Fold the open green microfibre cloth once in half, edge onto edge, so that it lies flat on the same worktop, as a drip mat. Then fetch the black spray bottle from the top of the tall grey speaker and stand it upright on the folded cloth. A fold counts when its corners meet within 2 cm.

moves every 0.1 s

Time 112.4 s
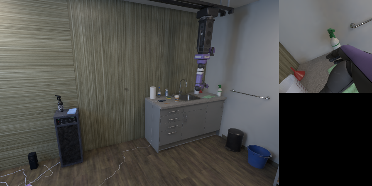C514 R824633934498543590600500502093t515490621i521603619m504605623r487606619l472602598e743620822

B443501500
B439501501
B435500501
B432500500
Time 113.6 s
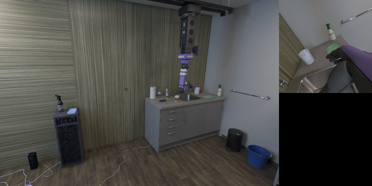C514 R743633899498543590600500502093t515490621i521603619m504605623r487606619l472602598e663620788

B428501500
B430501500
B433501500
B437501500
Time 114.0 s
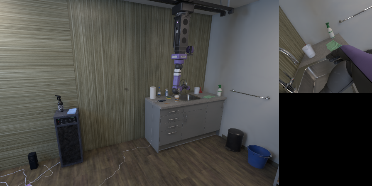C514 R716633888498543590600500502093t515490621i521603619m504605623r487606619l472602598e636620776

B442500500
B446500500
B451501501
B457501501
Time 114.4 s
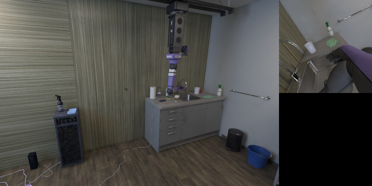C514 R695633879498543590600500503093t515490621i521603619m504605623r487606619l472602598e615620767

B463500500
B469500500
B474500500
B481500500
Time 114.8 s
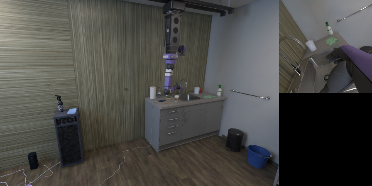C514 R682633874498543590600500503093t515490621i521603619m504605623r487606619l472602598e602620762

B488500500
B495500500
B496500500
B492500500
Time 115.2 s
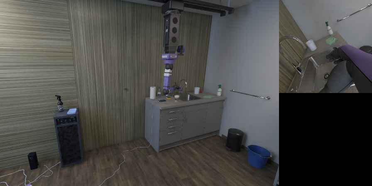C514 R679632872498543590600500502093t515490621i521603619m504605623r487606619l472602598e599620760

B485500500
B478501500
B471501500
B464500500
